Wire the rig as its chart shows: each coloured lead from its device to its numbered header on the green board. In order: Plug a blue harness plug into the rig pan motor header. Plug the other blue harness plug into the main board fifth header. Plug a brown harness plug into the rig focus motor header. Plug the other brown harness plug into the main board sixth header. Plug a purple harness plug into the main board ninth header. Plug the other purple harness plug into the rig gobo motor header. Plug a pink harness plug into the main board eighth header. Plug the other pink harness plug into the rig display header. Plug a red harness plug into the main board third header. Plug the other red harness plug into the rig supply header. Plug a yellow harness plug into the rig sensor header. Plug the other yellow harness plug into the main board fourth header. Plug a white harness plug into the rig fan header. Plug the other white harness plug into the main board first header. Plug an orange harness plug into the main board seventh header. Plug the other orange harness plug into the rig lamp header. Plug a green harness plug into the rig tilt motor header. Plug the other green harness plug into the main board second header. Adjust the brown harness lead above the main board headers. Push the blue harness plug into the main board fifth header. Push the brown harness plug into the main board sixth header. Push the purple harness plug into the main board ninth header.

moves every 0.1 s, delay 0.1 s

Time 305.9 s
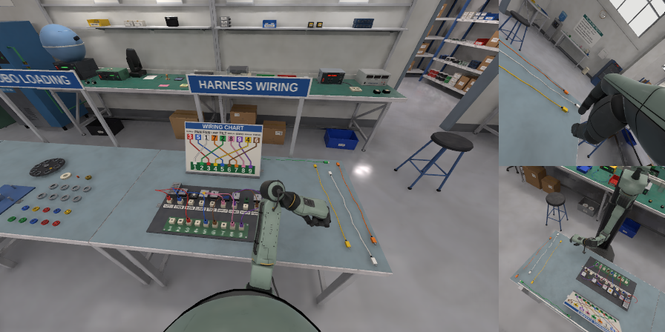C541 R575656340533593482593465492012t519535649i520578650m508552590r487548579e509659275 E494542

R548512504481506505500
R542512504482504506500
R537512504482503506500
R533512504483502507500
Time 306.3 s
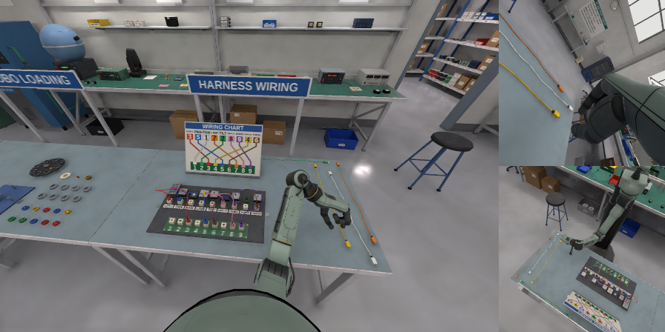C541 R595662340522586453596472493012t519535649i520578650m508552590r487548579e521651289 E494542

R529512504484501507500
R525512503485501507500
R520512503486501507500
R516511503487501507500
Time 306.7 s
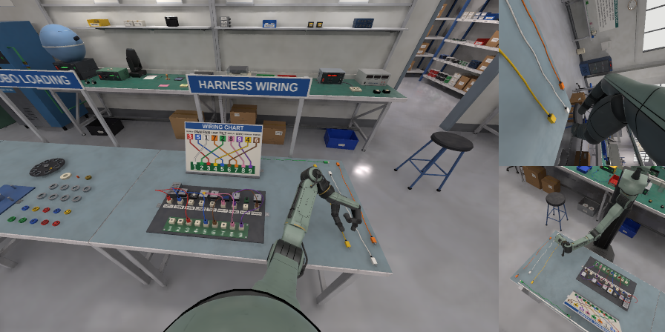C541 R607667340511573432598482496012t519535649i520578650m508552590r487548579e531641300 E494542

R513513502489500507500
R509516502492500506500
R505516501494500504500
R502514501495500502500
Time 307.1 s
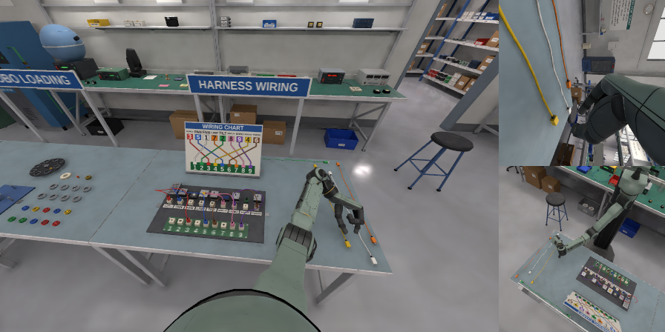C541 R612673340503561421600491497012t519535649i520578650m508552590r487548579e538630308 E494542

R500510500497500502500
hold
hold
R500501499
